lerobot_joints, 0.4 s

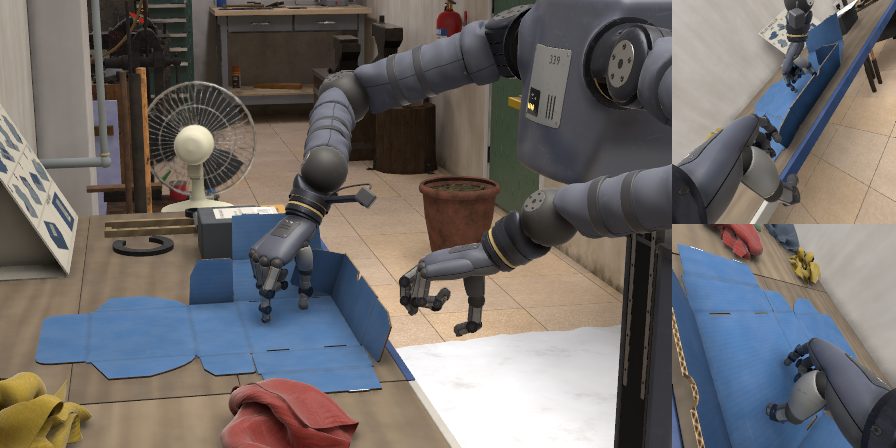R joints 68 34 -95 105 39 -52 52, 511 -37 837, 0 0 -100, 82 57 0, 42, tips 14 8 124, 14 87 125, 6 43 67, -10 40 60, -21 40 53. L joints 10 82 -53 141 6 -31 57, 356 201 879, 21 -14 -97, -79 56 -26, 34, tips 16 -12 116, 15 -80 112, 6 -43 74, -10 -41 66, -21 -39 59. Torso joints 709. Base. Camera 818 1547 1372, -23 -94 -24, -97 24 0
{"right_j1.pos": 67.8, "right_j2.pos": 34.1, "right_j3.pos": -94.9, "right_j4.pos": 104.5, "right_j5.pos": 38.6, "right_j6.pos": -51.6, "right_j7.pos": 51.6, "right_grip.pos": 44, "right_thumb_x.pos": 14.2, "right_thumb_y.pos": 8.0, "right_thumb_z.pos": 124.1, "right_index_x.pos": 13.9, "right_index_y.pos": 87.5, "right_index_z.pos": 125.3, "right_middle_x.pos": 6.1, "right_middle_y.pos": 43.4, "right_middle_z.pos": 67.2, "right_ring_x.pos": -9.7, "right_ring_y.pos": 40.5, "right_ring_z.pos": 59.8, "right_little_x.pos": -21.3, "right_little_y.pos": 40.2, "right_little_z.pos": 53.4, "left_j1.pos": 10.3, "left_j2.pos": 81.5, "left_j3.pos": -52.7, "left_j4.pos": 140.7, "left_j5.pos": 6.5, "left_j6.pos": -31.0, "left_j7.pos": 56.7, "left_grip.pos": 36, "left_thumb_x.pos": 15.9, "left_thumb_y.pos": -12.3, "left_thumb_z.pos": 115.6, "left_index_x.pos": 15.1, "left_index_y.pos": -79.8, "left_index_z.pos": 112.2, "left_middle_x.pos": 6.1, "left_middle_y.pos": -43.5, "left_middle_z.pos": 74.2, "left_ring_x.pos": -10.4, "left_ring_y.pos": -40.7, "left_ring_z.pos": 65.9, "left_little_x.pos": -21.4, "left_little_y.pos": -38.8, "left_little_z.pos": 59.4, "t1.pos": 708.9, "forward.pos": 0.0, "left.pos": 0.0, "turn_left.pos": 0.0}

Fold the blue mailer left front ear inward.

{"right_j1.pos": 66.3, "right_j2.pos": 33.7, "right_j3.pos": -95.8, "right_j4.pos": 102.8, "right_j5.pos": 38.0, "right_j6.pos": -50.6, "right_j7.pos": 51.4, "right_grip.pos": 50, "right_thumb_x.pos": 15.1, "right_thumb_y.pos": 3.8, "right_thumb_z.pos": 124.1, "right_index_x.pos": 14.8, "right_index_y.pos": 89.3, "right_index_z.pos": 125.3, "right_middle_x.pos": 6.0, "right_middle_y.pos": 44.1, "right_middle_z.pos": 69.4, "right_ring_x.pos": -9.8, "right_ring_y.pos": 40.7, "right_ring_z.pos": 61.4, "right_little_x.pos": -21.5, "right_little_y.pos": 39.7, "right_little_z.pos": 56.3, "left_j1.pos": -2.5, "left_j2.pos": 71.8, "left_j3.pos": -50.2, "left_j4.pos": 136.8, "left_j5.pos": -20.2, "left_j6.pos": -37.7, "left_j7.pos": 73.5, "left_grip.pos": 32, "left_thumb_x.pos": 15.7, "left_thumb_y.pos": -15.4, "left_thumb_z.pos": 107.7, "left_index_x.pos": 15.1, "left_index_y.pos": -78.8, "left_index_z.pos": 108.2, "left_middle_x.pos": 6.2, "left_middle_y.pos": -43.5, "left_middle_z.pos": 74.3, "left_ring_x.pos": -10.4, "left_ring_y.pos": -39.7, "left_ring_z.pos": 65.9, "left_little_x.pos": -21.1, "left_little_y.pos": -38.7, "left_little_z.pos": 59.2, "t1.pos": 707.8, "forward.pos": -0.1, "left.pos": 0.0, "turn_left.pos": 0.0}
